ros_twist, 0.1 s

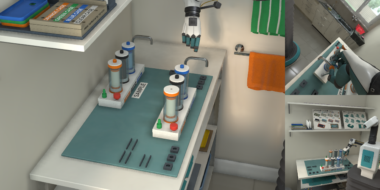R 400 -437 1038, 1 2 -100, 46 89 2, 4, tips 18 33 106, 19 59 109, 7 45 63, -10 42 56, -22 41 51. Base. Camera 1284 1123 1889, -33 -79 -51, -92 39 -1

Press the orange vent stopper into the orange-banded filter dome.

twist: {linear: {x: 0.167, y: 0.152, z: 0.002}, angular: {x: -0.05, y: -0.03, z: -0.46}}
gripper: {position: 0.000}
thumb: {thumb_x: 0.000, thumb_y: 0.000, thumb_z: 0.000}
index: {index_x: 0.000, index_y: 0.000, index_z: 0.000}
middle: {middle_x: 0.000, middle_y: 0.000, middle_z: 0.000}
ring: {ring_x: 0.000, ring_y: 0.000, ring_z: 0.000}
little: {little_x: 0.000, little_y: 0.000, little_z: 0.000}
cmd_vel: {linear: {x: 0.000, y: 0.000}, angular: {z: 0.00}}
